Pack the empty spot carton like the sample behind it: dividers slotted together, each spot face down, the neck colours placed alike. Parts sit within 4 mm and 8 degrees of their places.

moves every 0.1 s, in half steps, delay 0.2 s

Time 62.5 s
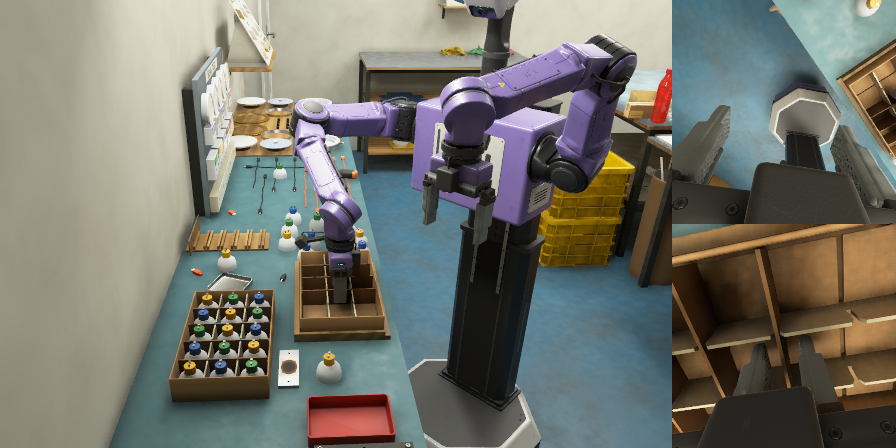C527 R505687532500600500506500400029e485603609 L553612471500600500430500571094e624549516

R500476500
R499450501
R494418505
R485398514500504500500e496450531
R465412533499516501500e488456555
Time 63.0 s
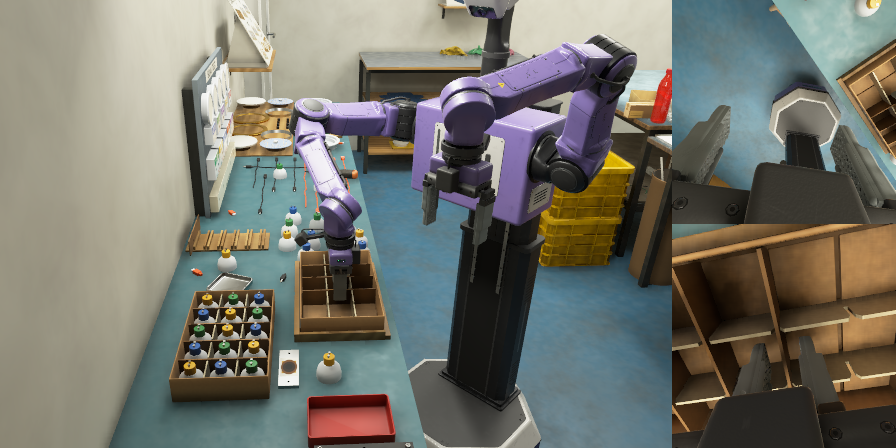C527 R504684532500600500506500400029e485601609 L553612471500600500430500571094e624549516

R440438550496532501500e480470576
R418468567493542501500e476482592
R405486577492546500500e476494604
R399498582493548501500e480502605
R398500584493548501500e486508603
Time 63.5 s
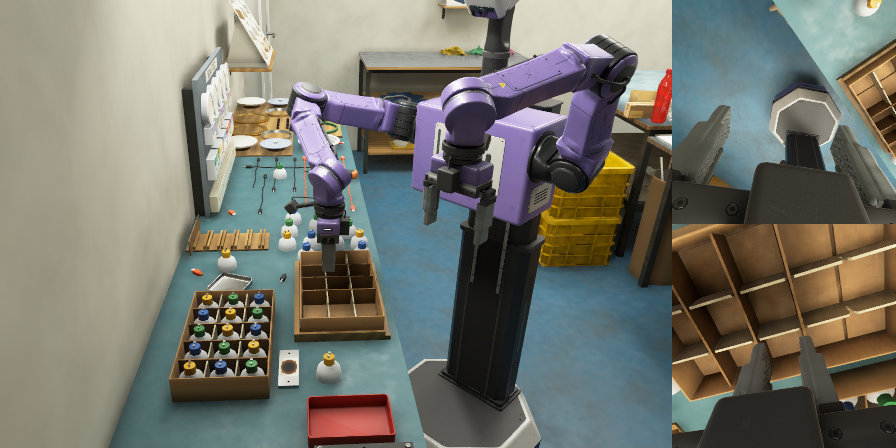C527 R498669537499600498496498400029e482593620 L553612471500600500430500571094e624549515

R398500584493548504500e492510600
R396500582493548504500e496514596
R395500584493548504500
R395500584493550504500
R396500585494550505500
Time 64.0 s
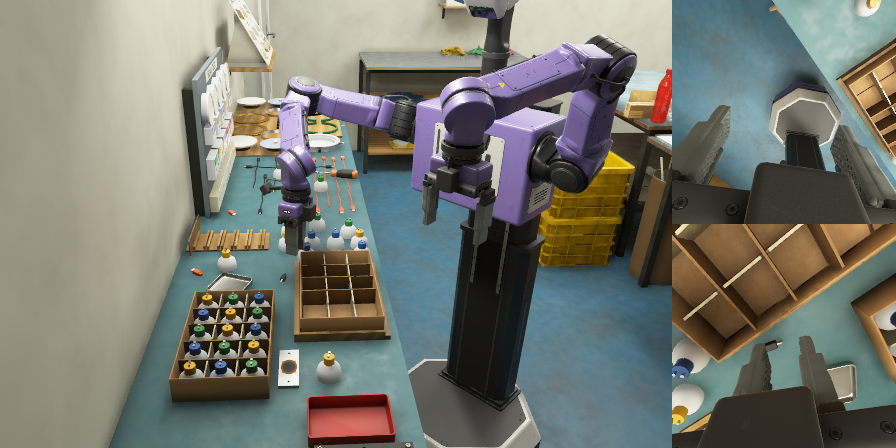C527 R476668555496600492460491409029e479595642 L553612471500600500430500571094e624549515

R396500585494550505500
R396500585494548505500
R396500585495548507500e513522561
R395500586495548507500
R395500586495548507500
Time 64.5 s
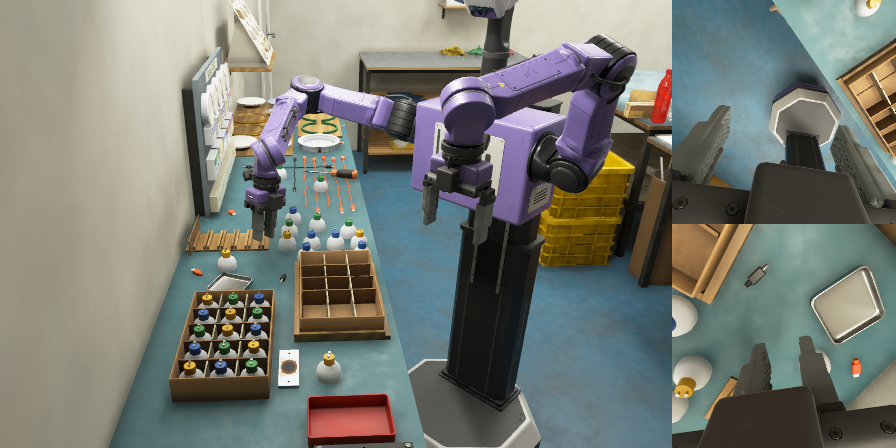C527 R454668572490599489432486428029e481597658 L553612471500600500430500571094e624549515

R393500585495548510500
R395500586497548508500
R395500586497548508500
R395498586497548508500
R396498588498548510500
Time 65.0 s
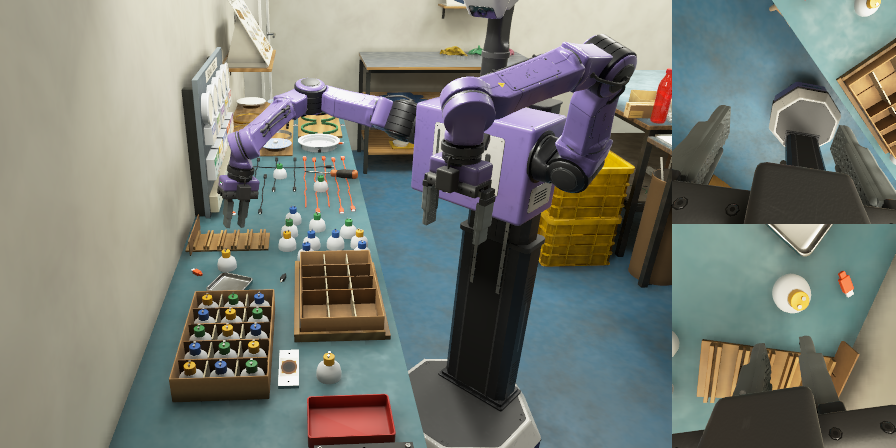C527 R433668590482598491413480455029e484601667 L553612471500600500430500571094e624549515

R400498584498546510500e500508503
R415498573500540508500e497508497
R433500557501532507500
R457500537501520504500
hold
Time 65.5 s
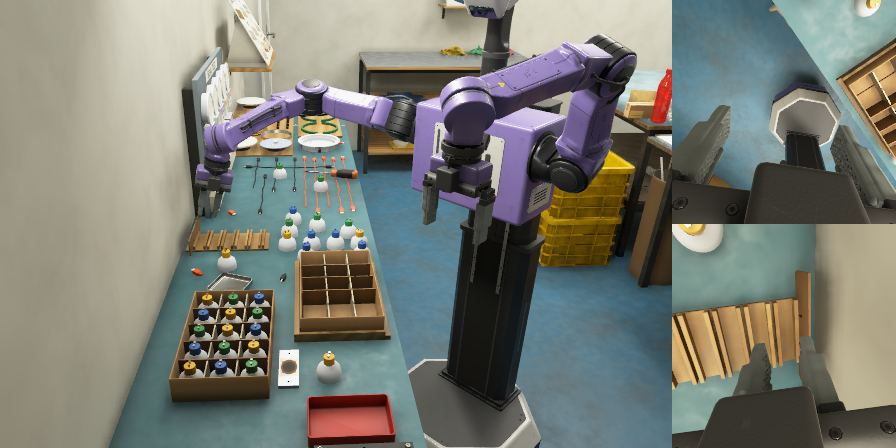C527 R413668607475597496404474486029e484602669 L553612471500600500430500571094e624549516

hold
hold
hold
R494520500500500500489
R489542500
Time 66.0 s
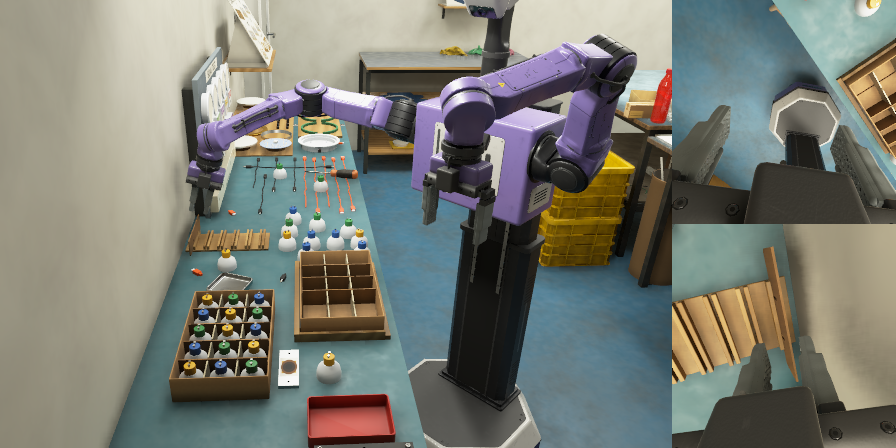C527 R407668611473596499404473494029e484603668 L553612471500600500430500571094e624549515

R482566498
R477576499
R479574498
R483562499
R489540500
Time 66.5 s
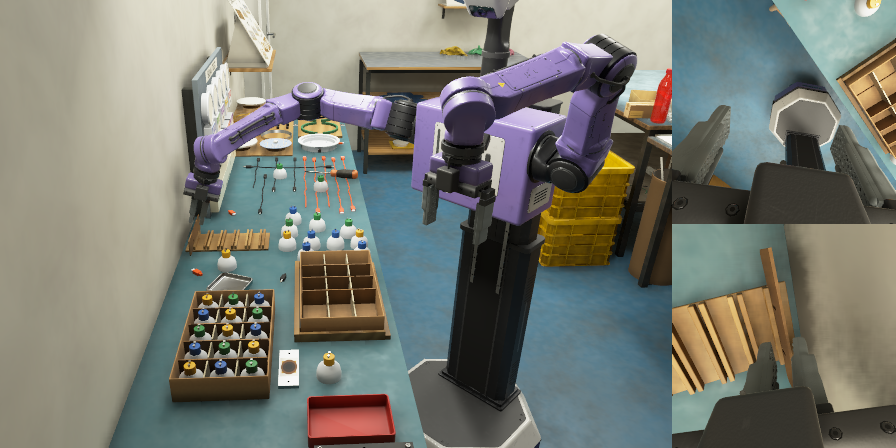C527 R404678611473596499404473494018e482604664 L553612471500600500430500571094e624549516

hold
hold
hold
hold
R500500500499500501496
hold
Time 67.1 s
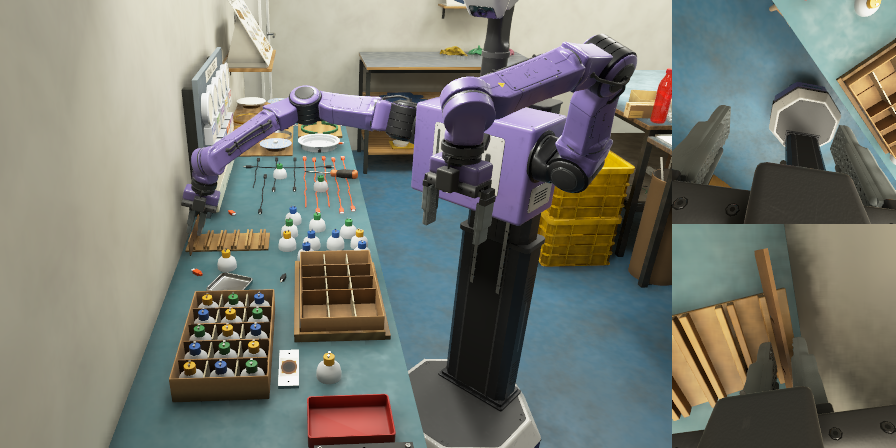C527 R402685611473596499404473494018e481606660 L553612471500600500430500571094e624549515

R500500500500500500497
hold
R500500500500500500497
hold
R500500500500500500497
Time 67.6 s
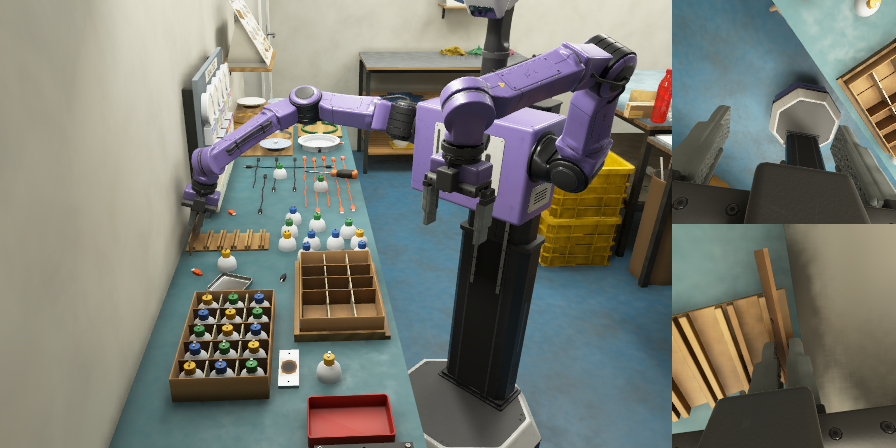C527 R402685611472596498404472494010e481606660 L553612471500600500430500571094e624549515

hold
R497486500
R497462500
R499426499
R503384494500500506506e510476526
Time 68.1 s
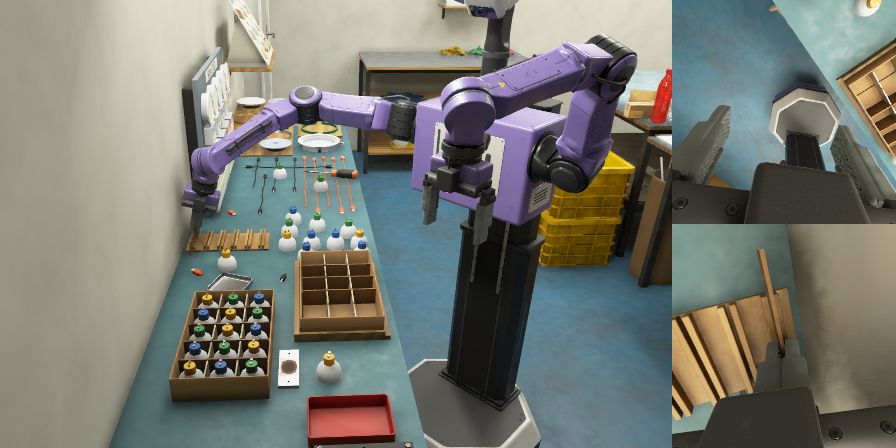C527 R403685611474596498404474495004e481606660 L553612471500600500430500571094e624549516

R521386478500492503506
R553420451500478497500
R578456425502464493500
R598480409503456492500
R609492400503452492500
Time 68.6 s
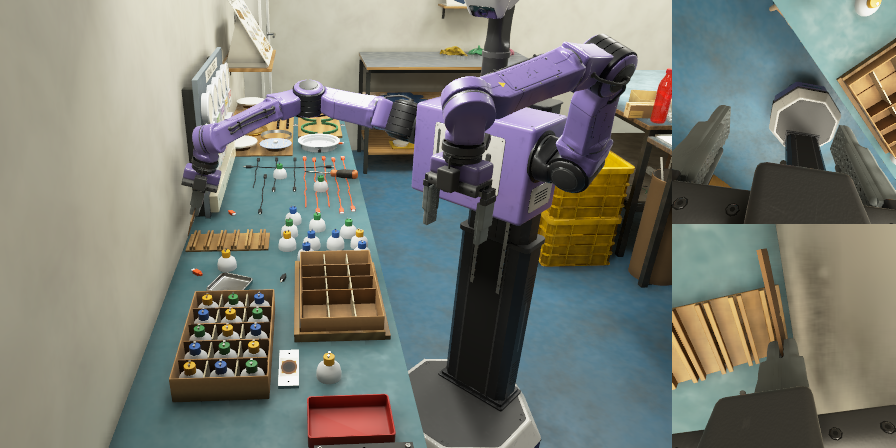C527 R406668608473596497404473491002e483602665 L553612471500600500430500571094e624549515

R613498398502452490500e496494487
R615502397502452490500e494494479
R613502398505452490500e490492466
R613502398505450490500
R615500397506450492500
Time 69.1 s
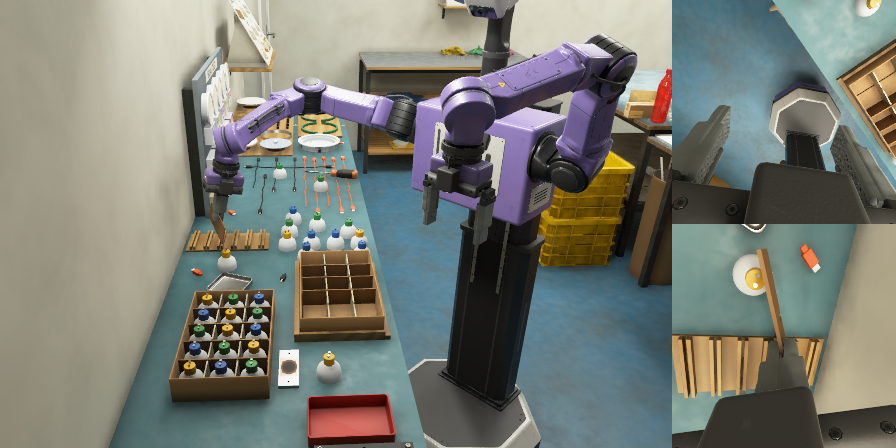C527 R426665589480598491411478461002e482600663 L553612471500600500430500571094e624549515

R616500399505450493500
R614500400505452493500
R613500401505452493500e492486426
R613502401506452492500e493490416
R613502401507452493500e498488412
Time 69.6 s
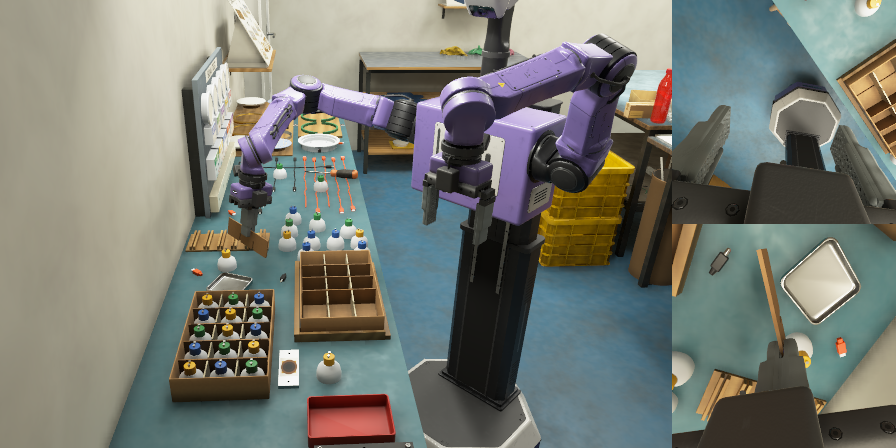C527 R449665568488599490429484432002e480596653 L553612471500600500430500571094e624549515

R613500401506452495500e501492404
R612500400507452496500
R612500400507452496500
R613500401507452496500
R611500403507452496500e527502391
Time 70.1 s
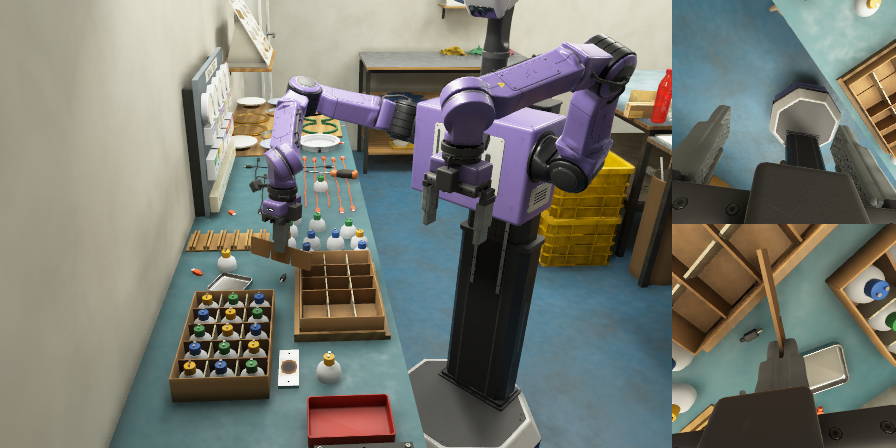C527 R472666548495600492455491411002e480593634 L553612471500600500430500571094e624549516

R611506403506452497500e533512388
R609514405507452499500e540520387
R598522412507456499500e545524393
R582526427506462500500
R559524449503472500500
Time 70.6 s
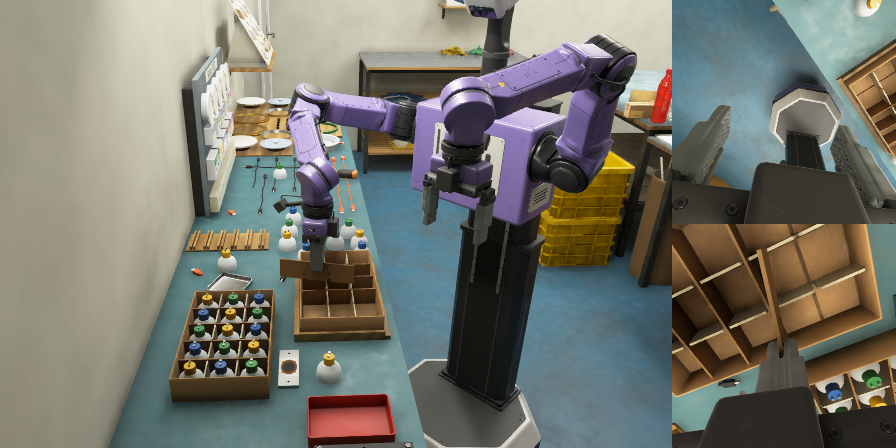C527 R492666530499600497483497401002e486594611 L553612471500600500430500571094e624549516

R534514472
hold
R503502497
hold
hold
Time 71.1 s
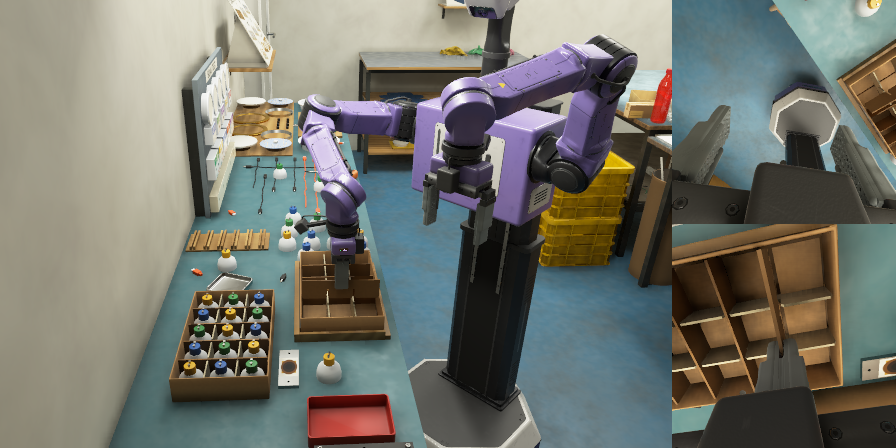C527 R505670518499600500505500400002e492597599 L553612471500600500430500571094e624549516

R500514500
R500530500
R500546500
R500554500
R500558500e499534493
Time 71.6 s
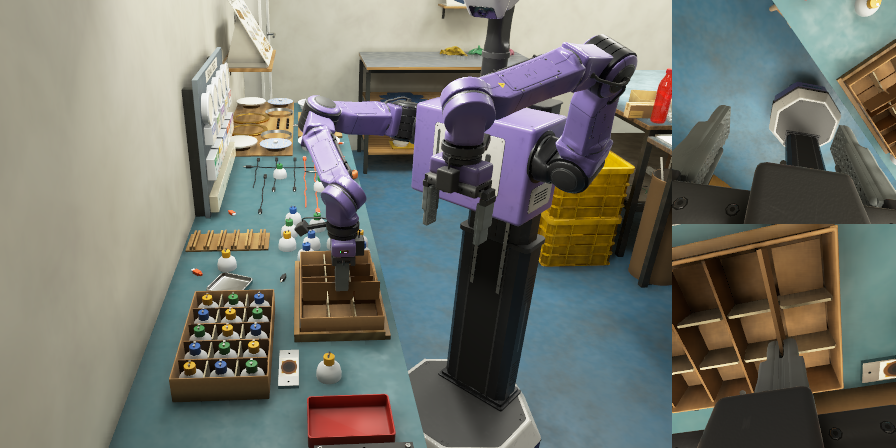C527 R505671518499600500505500400002e492598598 L553612471500600500430500571094e624549516

R500556500
R500548500
R501536501
hold
R501510501
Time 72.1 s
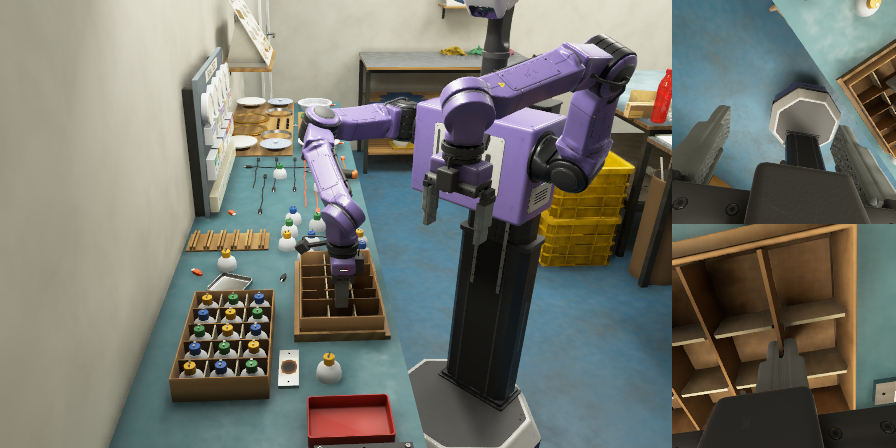C527 R505683518500600500505500400002e492604597 L553612471500600500430500571094e624549516

hold
hold
R500502500501498499527
hold
hold
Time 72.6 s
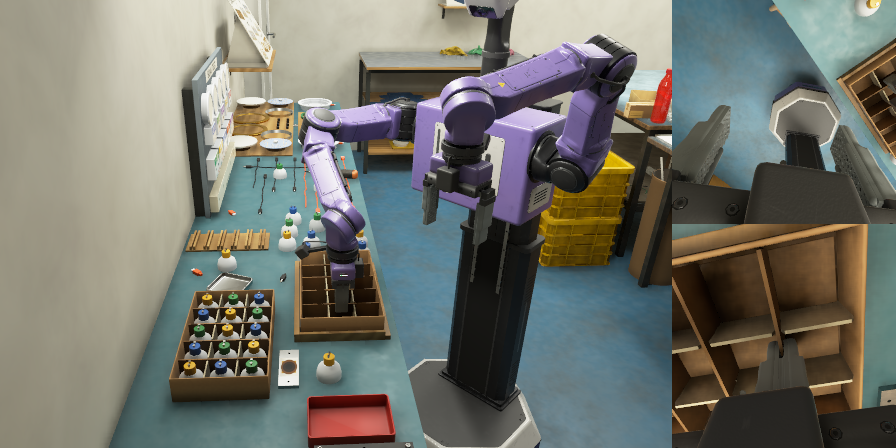C527 R505686518499600500505500400004e492605597 L553612471500600500430500571094e624549515

R500500500500500500500
R500486500
R500462500
R497430508
R491402522e486448532
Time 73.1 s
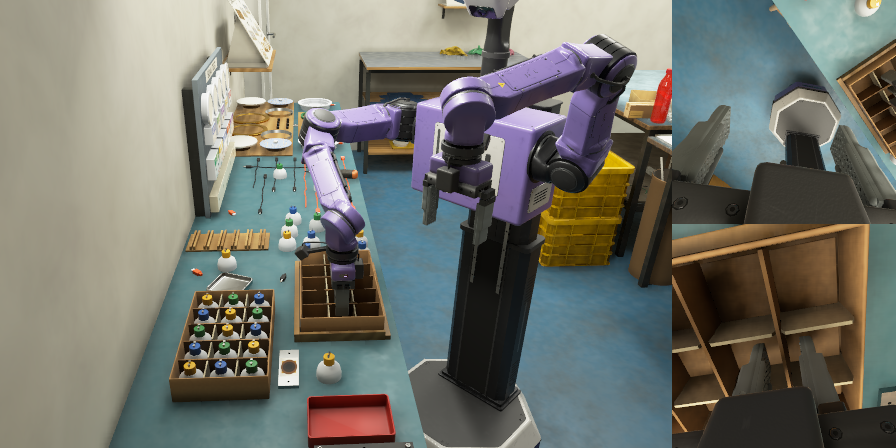C527 R505685518500600500506500400029e492605596 L553612471500600500430500571094e624549515

R480404552e472448558
R464430585e457460592
R451464616e450472614
R445486632e451484630
R443496639e458494637
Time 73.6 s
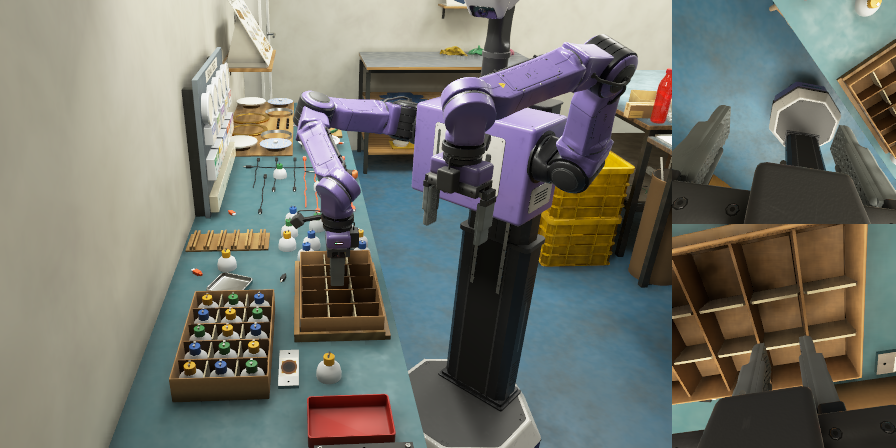C527 R502669526499600500506500400029e488596605 L553612471500600500430500571094e624549515

R442500641e466504643
R442500641e477508643
R443502642e488514647
R443502642e500520647
R443504642e511528648
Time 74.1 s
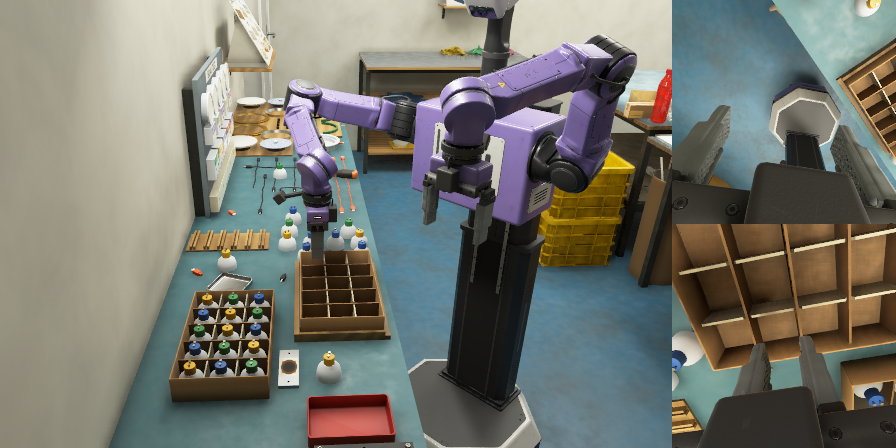C527 R490668554500600499506499400029e480595632 L553612471500600500430500571094e624549515

R442502641e522534645
R442504641e534542643
R442502641
R443504639
R448502630
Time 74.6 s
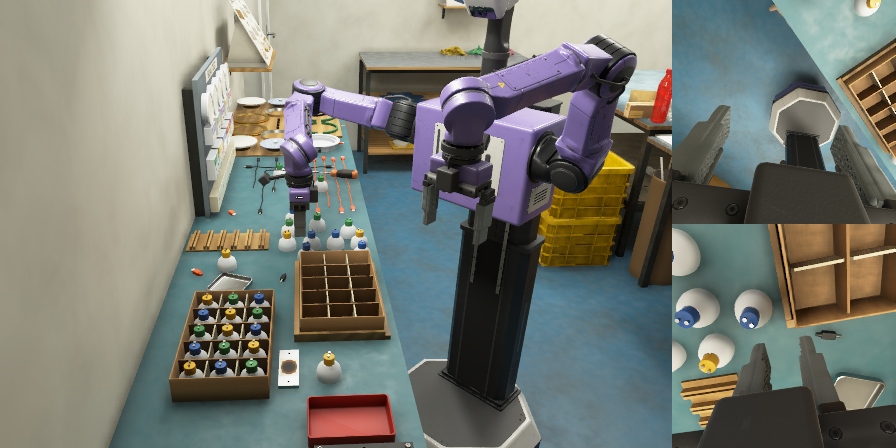C527 R479668579500600499506499400029e482600662 L553612471500600500430500571094e624549515

R456502611
R468502581
R481502547
hold
hold
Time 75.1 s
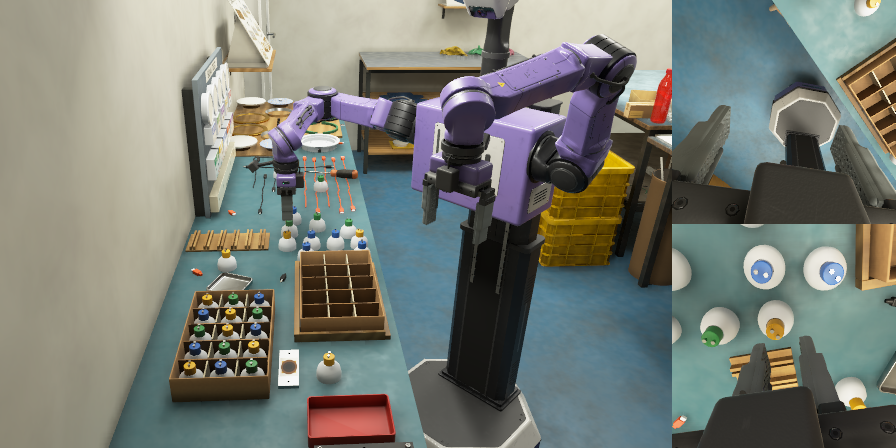C527 R469668604500600499506499400029e493610684 L553612471500600500430500571094e624549515

hold
hold
R501518501500500500511
R501538501
R501560501
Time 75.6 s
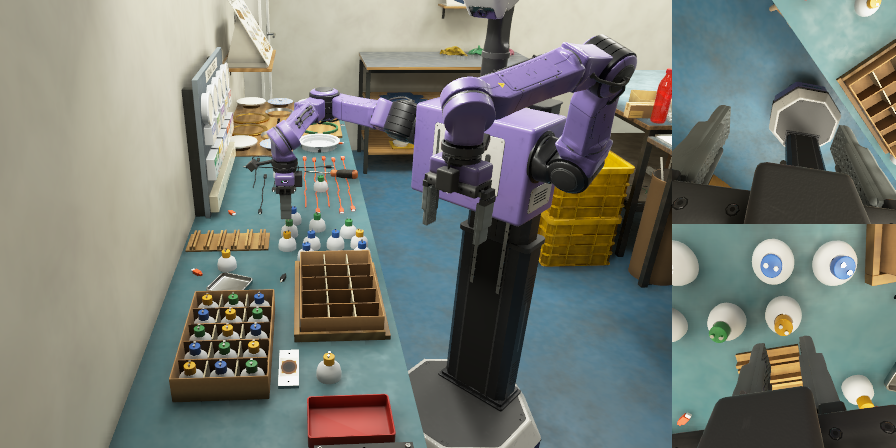C527 R469668606500600500506500400029e494611686 L553612471500600500430500571094e624549516

R500570500
R500568500
R500558500
R501536501
R501518501
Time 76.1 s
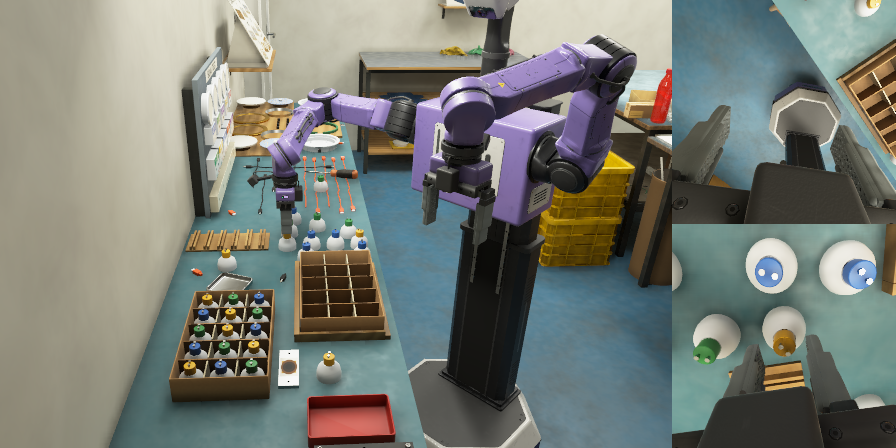C527 R469680606500600500506500400040e493612685 L553612471500600500430500571094e624549516

hold
hold
hold
R500500500500500500477
hold
hold
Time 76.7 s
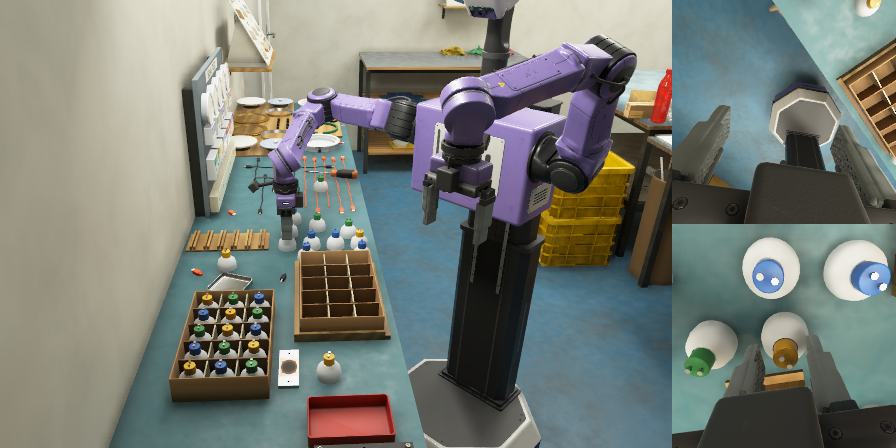C527 R469684606500600500506500400040e493612684 L553612471500600500430500571094e624549516

hold
R501486499500496500500
R501464499500490500500
R500430497500478500500
R503400494500468500500
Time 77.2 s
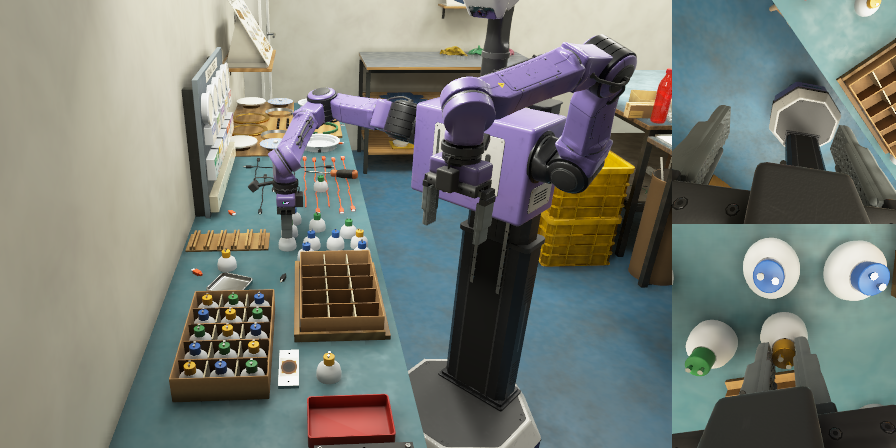C527 R469683606500600500507500400021e493612684 L553612471500600500430500571094e624549516

R514394476500460500500
R529412446500454500500
R544442415501452499500
R558470392501454499500
R566488380500454500500e448450393
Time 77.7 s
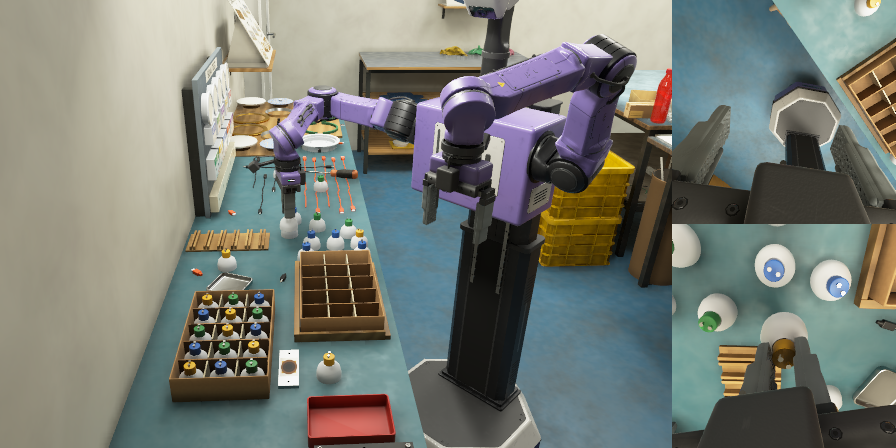C527 R471665601500600500531500405021e492609684 L553612471500600500430500571094e624549516

R570498373500456500500e451456379
R572500371499456499500
R572502371499456499500
R573502370497454500500
R572500368497454500500
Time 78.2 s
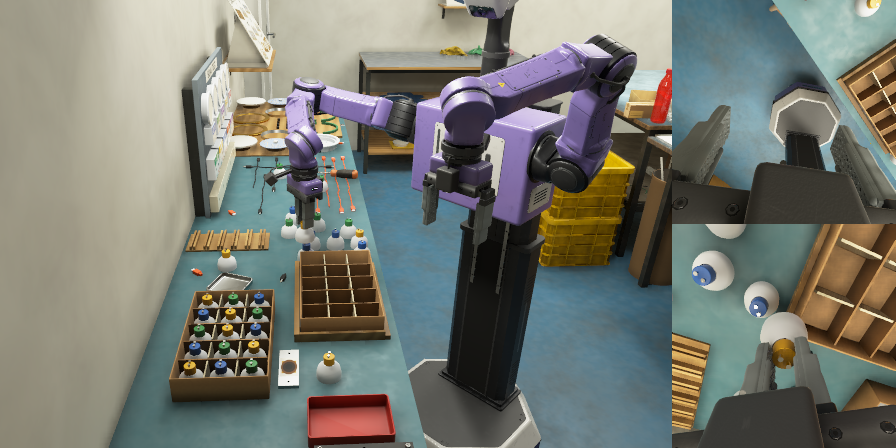C527 R484663577500600501559501419021e482599662 L553612471500600500430500571094e624549516

R570504370497454500500e497490361
R570510373499456499500e505502364
R564518384499460499500e512512375
R555522400497466500500e516516396
R540518428497476500500
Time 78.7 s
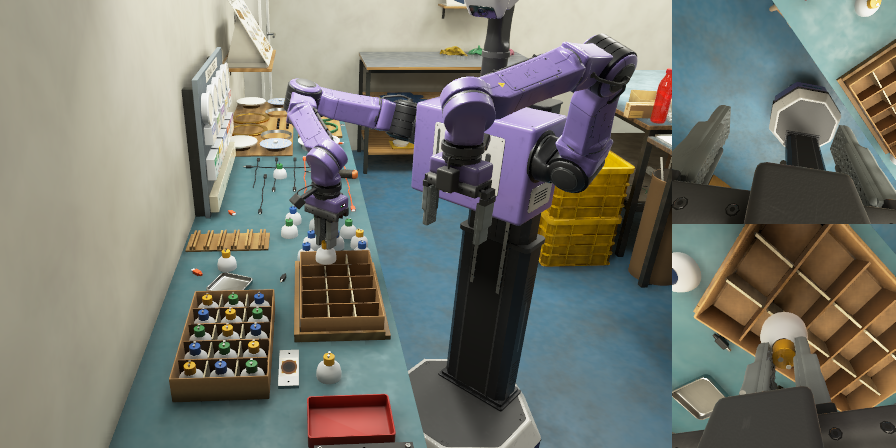C527 R498664551500600501581501442021e480594634 L553612471500600500430500571094e624549516

R523512460497486500500
hold
hold
hold
hold
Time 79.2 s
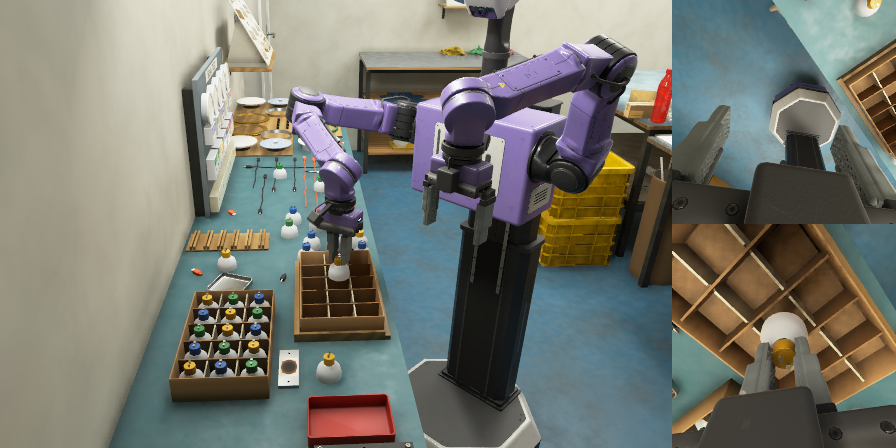C527 R504667540500600500589500453021e482596619 L553612471500600500430500571094e624549516

R499514499
R499528499
R500540500
R500544500
R499548501
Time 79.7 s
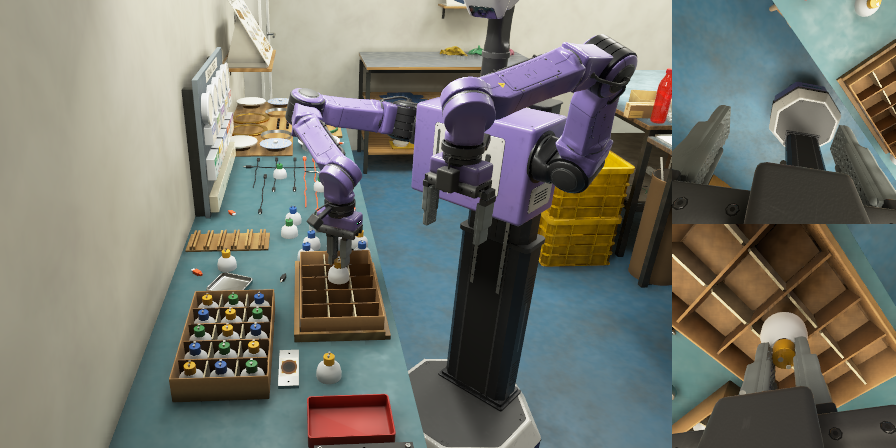C527 R504668539500600500589500453021e482597619 L553612471500600500430500571094e624549516

R500552500
R500548500
R500540500e497528497
R500526503e497522500
Re499510501
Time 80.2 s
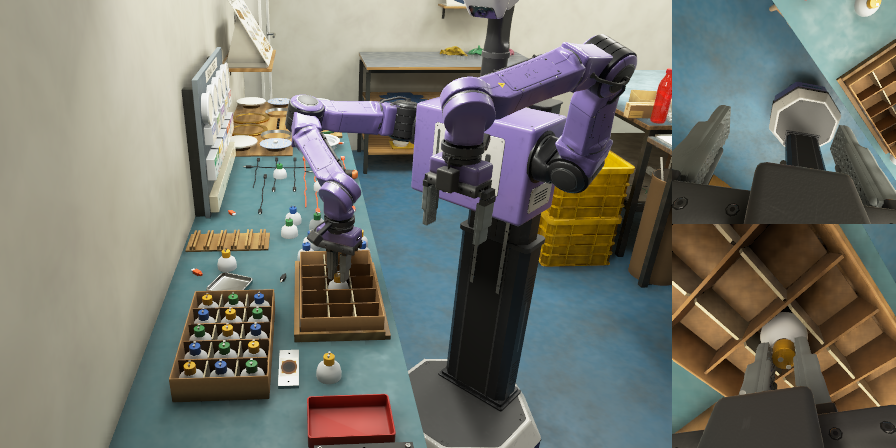C527 R504679539500600500589500454021e482602617 L553612471500600500430500571094e624549516

R500504500
hold
hold
hold
R500500500500500500510
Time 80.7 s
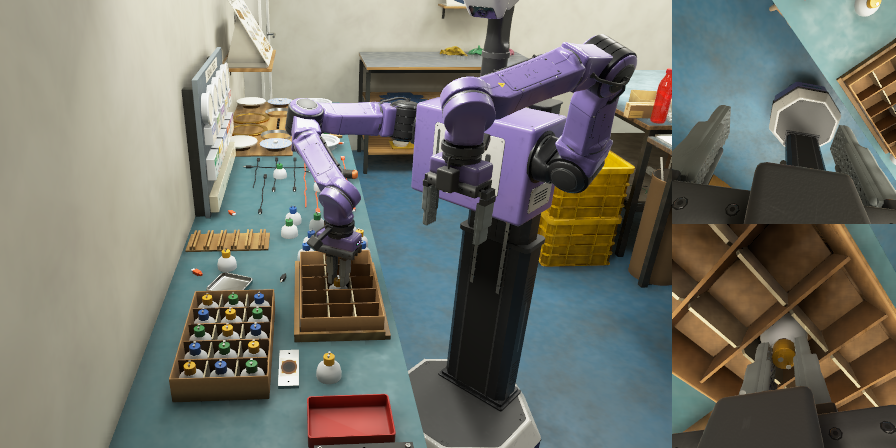C527 R504681539500600500589500453021e481604617 L553612471500600500430500571094e624549516

R500500500500500500506
hold
hold
R500486500
R500464500
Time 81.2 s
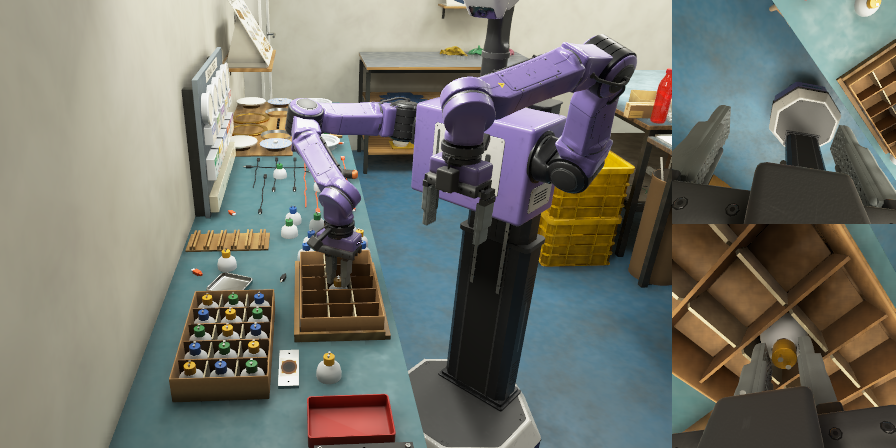C527 R504681539500600500589500453027e482604617 L553612471500600500430500571094e624549516

R487440507500504500500
R465426518500512500500
R435432536500522500500e489472556
R407456550500532500500e486486573
R387480561500538500500e486498579
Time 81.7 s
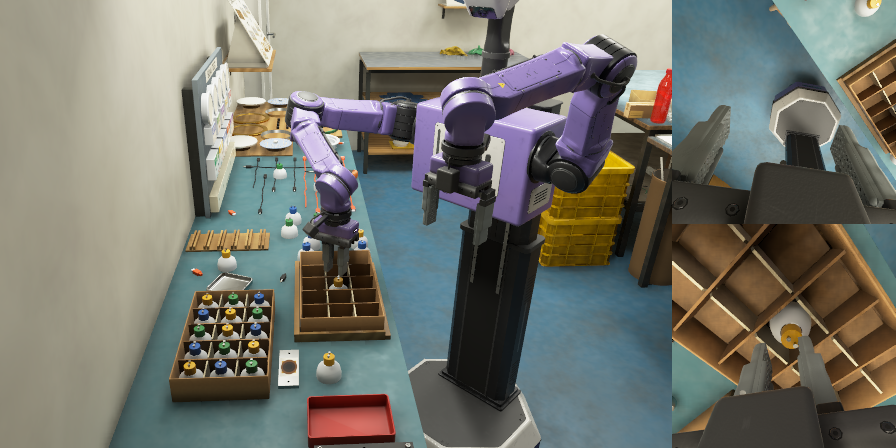C527 R502674540500600500588500452027e481600619 L553612471500600500430500571094e624549516

R376494566500542500500e488504579
R371498567500542500500e491508573
R373500568501544499500e494510568
R373500568500544500500e496512558
R373502568501544501500
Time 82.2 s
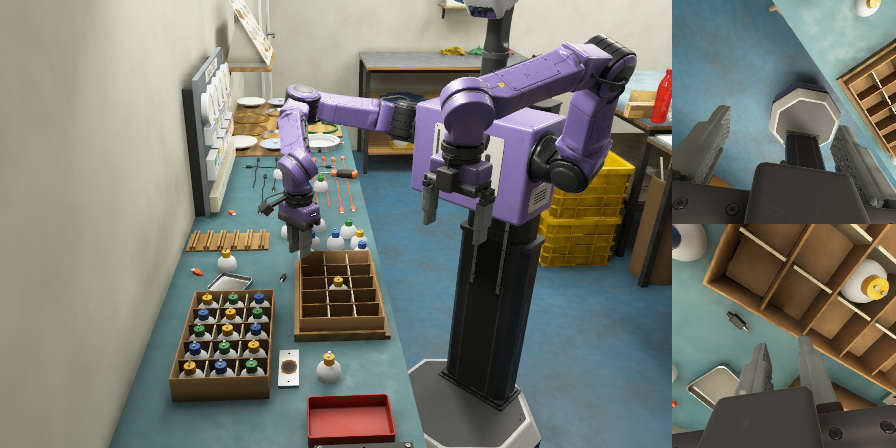C527 R478668553500600500571500429027e479598634 L553612471500600500430500571094e624549515

R371502570501544501500
R371502567501544501500
R371500567500544500500
R374500567500542500500e499512517
R386500562500540500500
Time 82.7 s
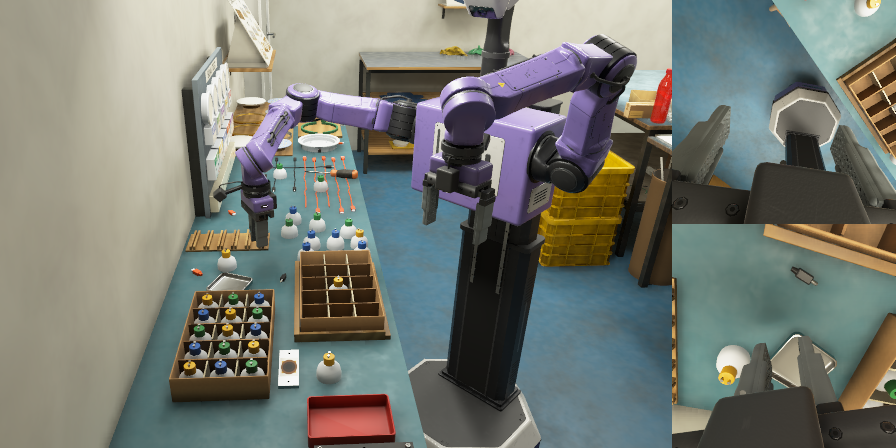C527 R455668565500600500548500412027e479600645 L553612471500600500430500571094e624549516

R402500553501534501500
R429500538501524501500
R460500521
hold
hold
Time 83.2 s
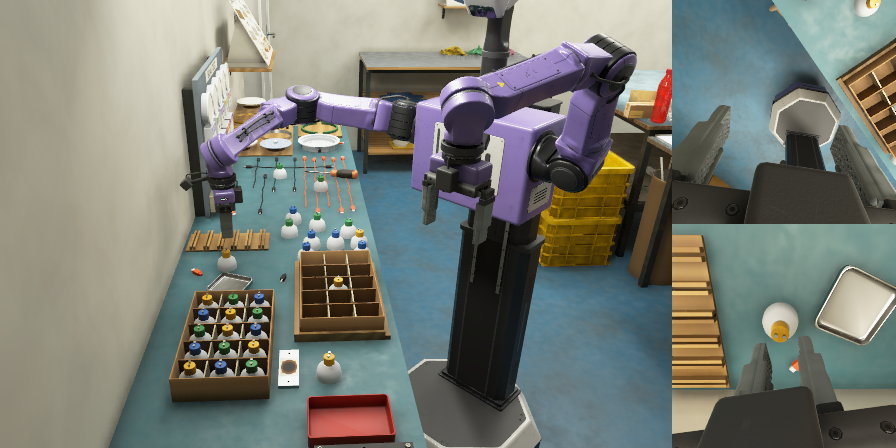C527 R433669577501600500524500403027e478602646 L553612471500600500430500571094e624549515

hold
R500500500
R500502500499500501513
R500518500
R503536500
R503558500
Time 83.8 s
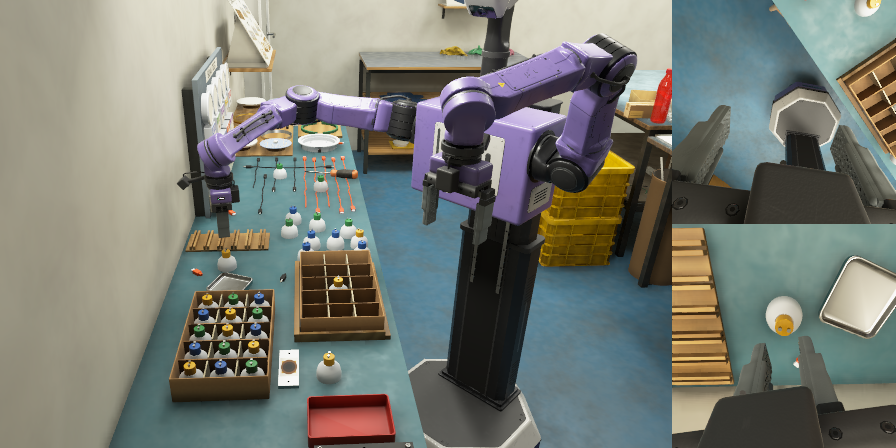C527 R430669578500600500522500402040e478602646 L553612471500600500430500571094e624549515

R501570499
R500568500
R500556500
R500536500
R501518501
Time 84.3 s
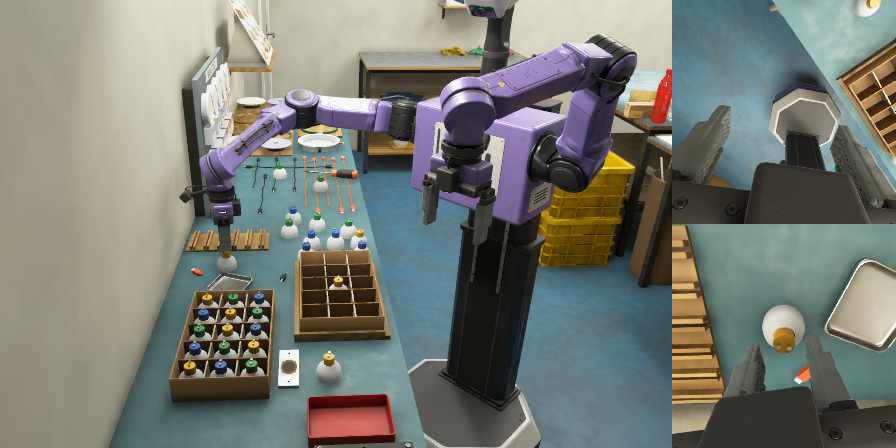C527 R431679578500600500522500402040e478605645 L553612471500600500430500571094e624549515

hold
hold
hold
hold
R500500500500500500477
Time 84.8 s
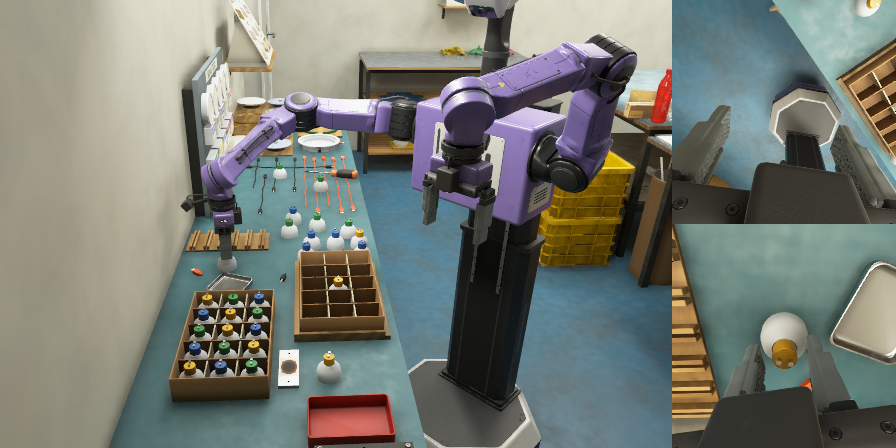C527 R431684578500600500522500402040e478607644 L553612471500600500430500571094e624549515

hold
hold
hold
R500488500e499504501
R500464500
R501432499
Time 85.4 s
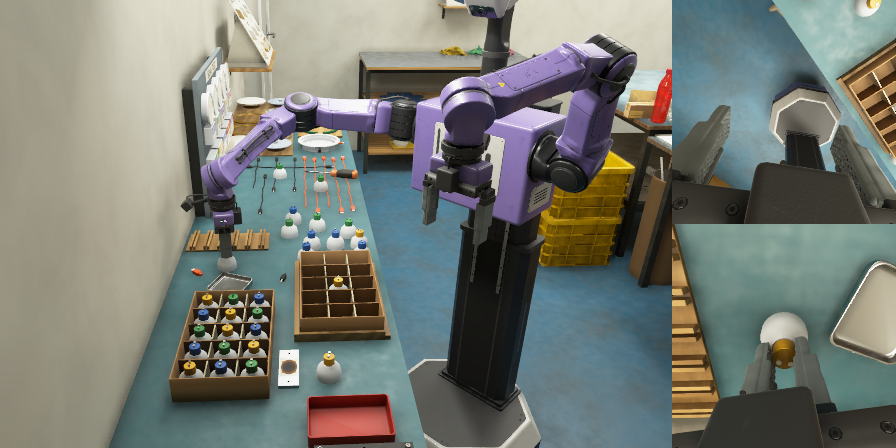C527 R431684578500600500522500402021e478607644 L553612471500600500430500571094e624549515

R506398497
R527394488500498500500
R560410474501496499500
R594442460501492499500e505474512
R617470449501490499500e504484507
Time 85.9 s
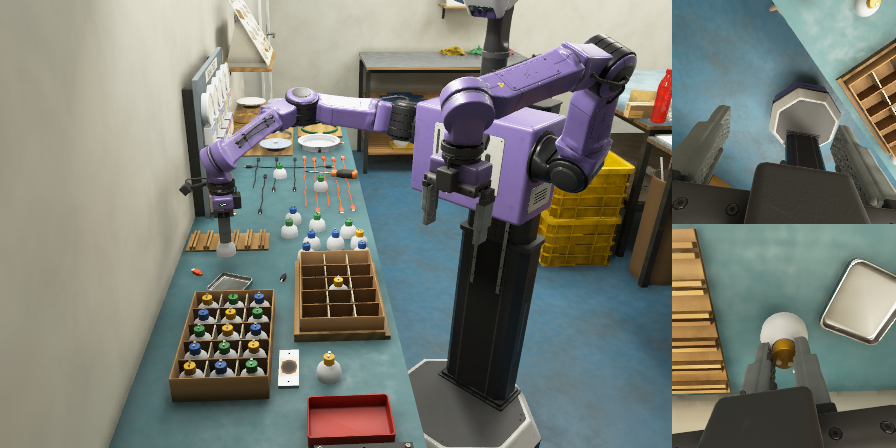C527 R432670578500600499522499402021e478602647 L553612471500600500430500571094e624549515

R628488447500488500500
R634496445500488500500
R634500445500488500500
R635500443501488499500
R634504445500490497500e500486459
